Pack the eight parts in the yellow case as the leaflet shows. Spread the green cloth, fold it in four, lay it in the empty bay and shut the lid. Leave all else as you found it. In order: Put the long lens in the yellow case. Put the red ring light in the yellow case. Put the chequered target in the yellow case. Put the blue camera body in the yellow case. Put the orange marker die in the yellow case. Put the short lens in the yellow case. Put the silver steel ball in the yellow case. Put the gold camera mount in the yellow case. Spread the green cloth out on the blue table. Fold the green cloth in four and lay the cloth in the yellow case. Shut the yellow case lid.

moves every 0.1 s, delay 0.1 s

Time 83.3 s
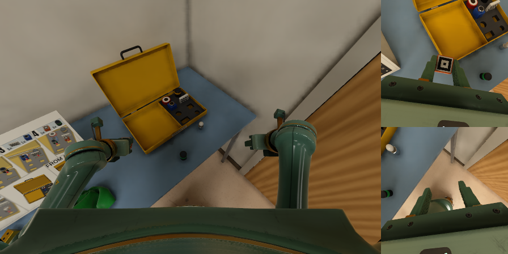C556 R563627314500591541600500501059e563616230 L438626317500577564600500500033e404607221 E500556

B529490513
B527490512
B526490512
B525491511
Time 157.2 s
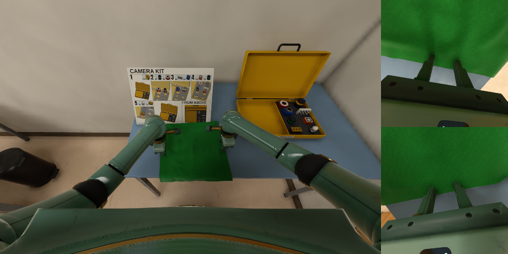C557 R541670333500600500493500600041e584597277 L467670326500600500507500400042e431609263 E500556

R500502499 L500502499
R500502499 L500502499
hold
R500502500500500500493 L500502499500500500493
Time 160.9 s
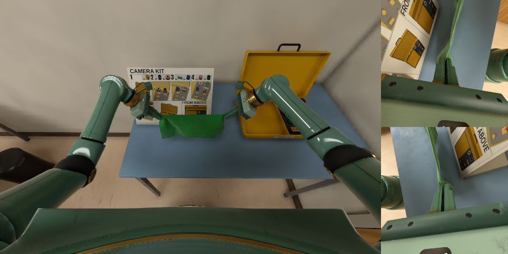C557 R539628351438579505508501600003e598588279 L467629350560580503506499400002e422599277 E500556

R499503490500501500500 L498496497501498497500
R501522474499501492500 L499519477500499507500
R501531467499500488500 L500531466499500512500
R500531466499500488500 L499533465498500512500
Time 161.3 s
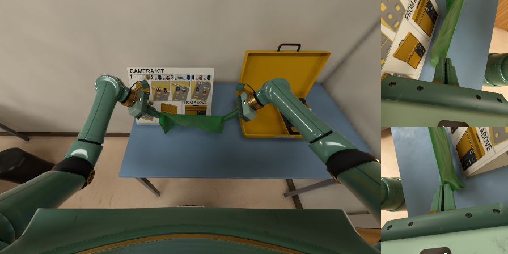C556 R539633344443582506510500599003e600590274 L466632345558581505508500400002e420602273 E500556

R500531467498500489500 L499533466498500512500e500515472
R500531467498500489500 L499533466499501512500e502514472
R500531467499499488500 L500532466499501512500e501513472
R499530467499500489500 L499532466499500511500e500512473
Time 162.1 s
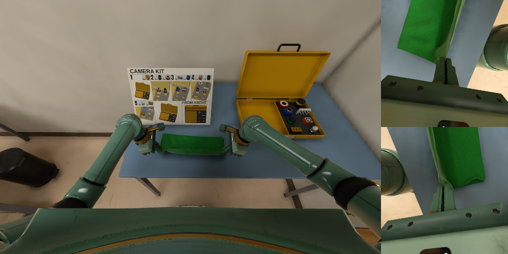C557 R539658318471596503510500599003e602597262 L466658319530595502508500400002e421611252 E500556

R500524473499500491500 L500526473499500510500
R500519479499500493500 L499519479499500508500
R500510489 L499510488
hold
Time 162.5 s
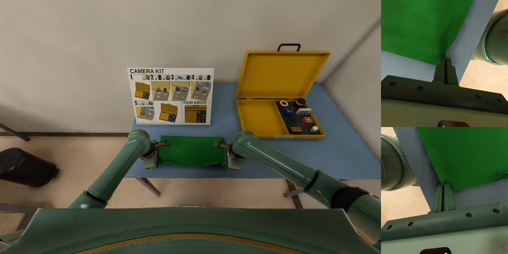C557 R539668307482598502510500599003e600601257 L465668308518598501508500400002e421613244 E500556

hold
R500500500
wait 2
R500499500500500499530 L500500500500500500530
hold
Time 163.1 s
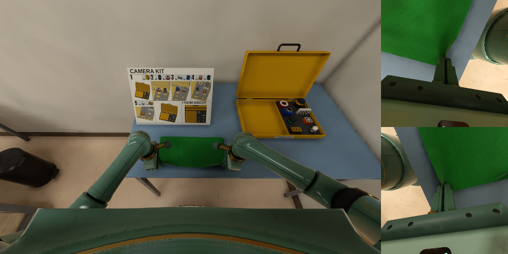C557 R539668307482598502510500599003e600601256 L465668308518598501507500400002e421614243 E500556

hold
hold
R499493500500499500508 L501494499500499500507
R498481501500497500500 L502483500500498500500
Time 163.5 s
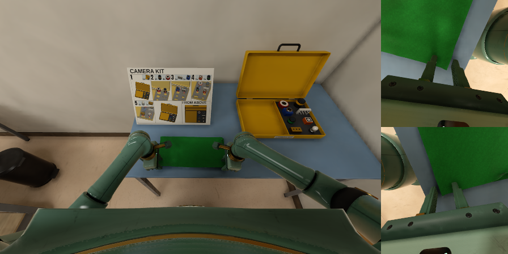C557 R539668307483599501510500599033e600601256 L465668308518598501507499400032e421613243 E500556

R498479502 L503481500500498500500e495498504
R499489501 L502489501e481492512
Le471487519
Le468484522
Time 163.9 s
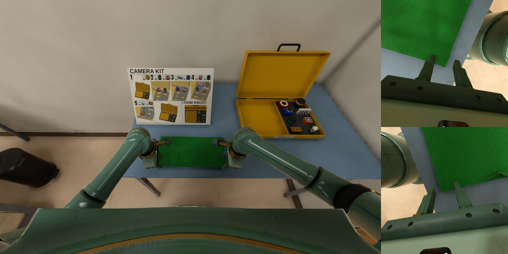C556 R538662308483599501508500600041e601600258 L466662308517598502510500400039e418612246 E500556

Le470483522
R500499500500499500500 Le473481523
R498497502500497500506 L501498500500497499506e478481521
R489490510500486500500 L510488501500487499500e493490514
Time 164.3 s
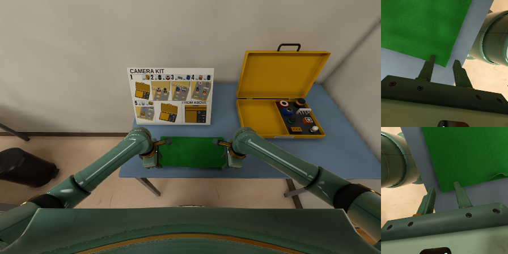C557 R538662308483599501507500600041e601599259 L466662308517599502510500401039e404603257 E500556

R478482518500473500500 L521480501500476500500e509502507
R471485525499464500500 L529483501500468500500
R469492528499460500500 L532491502500464500500
R468495528500459501500 L533495502500462500500
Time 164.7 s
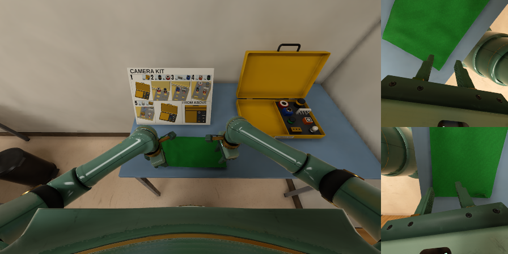C557 R530657314484599495473501596047e593598269 L474657308516598507540500408045e408605259 E500556

R469496528500460501500 L532496501500462500500
R469496528500460500500 L532497501501463500500
R469496529501459500500 L532497501501463500500
R469497529501459500500 L531497501500463500500
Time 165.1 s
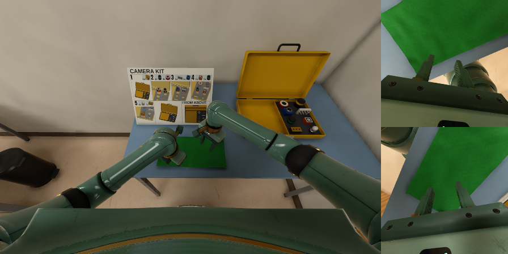C557 R515655328490598484418501558047e569592288 L489655309509598515586500448045e430612257 E500556

R471497528501461500500 L530497500500465500500
R475496523501468500500 L525497499501471501500
R482497517501477500500 L517497499501479501500
R491499510501487500500 L509498499500489500500
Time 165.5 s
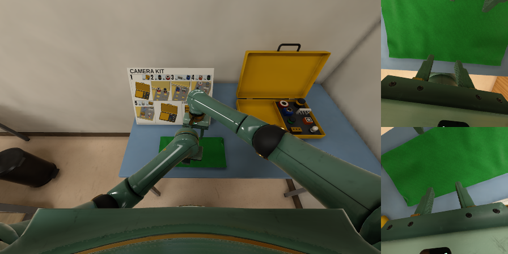C557 R504654339499598481400501510047e547583294 L501654309501599517600501493045e447613253 E500556

R497500504 L503499500
hold
L500500500501500500500
hold
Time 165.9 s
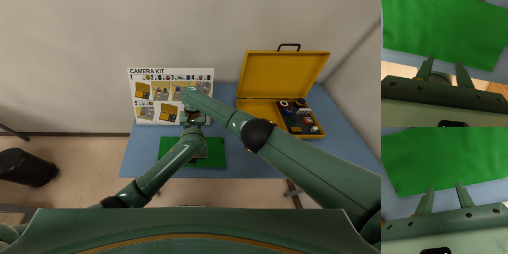C557 R502654340501598482400501502047e545582295 L502653309500599517600500499045e448613253 E500556

hold
R500501500501500501500 L500501499
R500510501505500501500 L501509498
R499519503508501500500 L501519496
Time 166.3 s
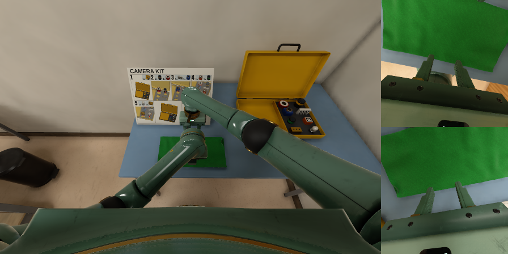C557 R502654341500599483400501502047e546582295 L502654309500598518600500499045e448613253 E500556

R498525504510501500500 L501526496
R498527504510500501500 L501529496
R499525502507500501500 L500526498
R499520501 L500520501500501499500
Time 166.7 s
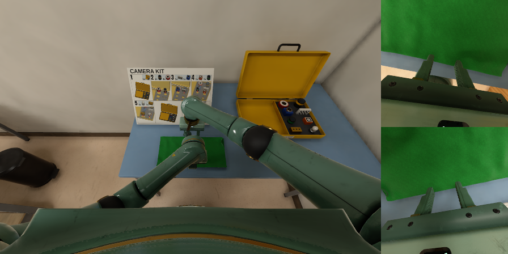C557 R502665342500600497400500503047e546587291 L503665308500598518600501499045e445613254 E500556

R499512500 L500512501
R500504500501500500500 L500506501
L500502500
R501501500 L500503500
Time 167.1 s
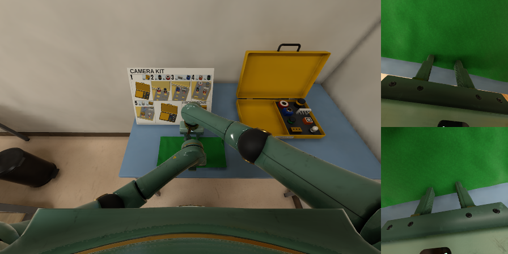C556 R502669342499600498400500503047e544587291 L503670308501598518600500498045e445613255 E500556

R500502500 L499502500
R499502500
R500502500
R500502500500500500493 L499502499500499501493
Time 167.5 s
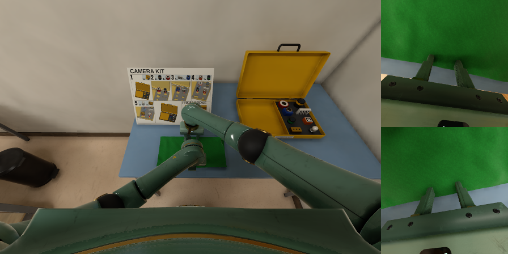C556 R502670342499600499400499503047e543587291 L503670308501598517600499498045e445613255 E500556

hold
R500502500500500500493 L499502500499500500493
hold
R501501499500500500493 L499502500500500501493
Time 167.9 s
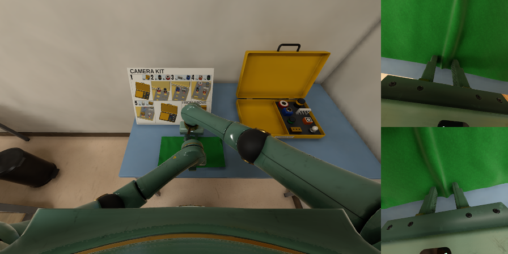C556 R501670343499600499400499503034e542586291 L503670309501598517600499499032e445613255 E500556

hold
R501502500500500500493 L500502499500500500493
hold
R501502500499500500493 L499501500500500500493
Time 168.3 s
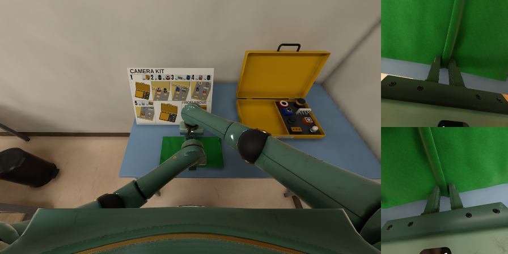C556 R501670343499600499400499503020e543587291 L503670309501598517600499499018e445613255 E500556

L499502500
R501501499500500500495 L499502500500500501496
hold
R501502500500500500497 L500502499499500500497
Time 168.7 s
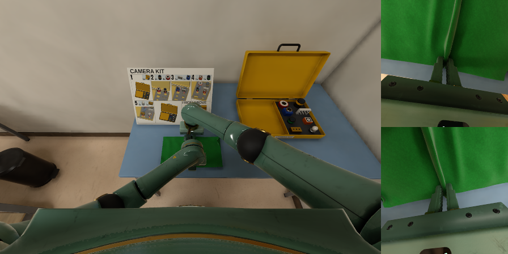C556 R501670343499600499400499503010e543587291 L503670309501598518600500499009e445613255 E500556

hold
R501502500500501500497 L499502499500500500497
L499502499500500500504
hold
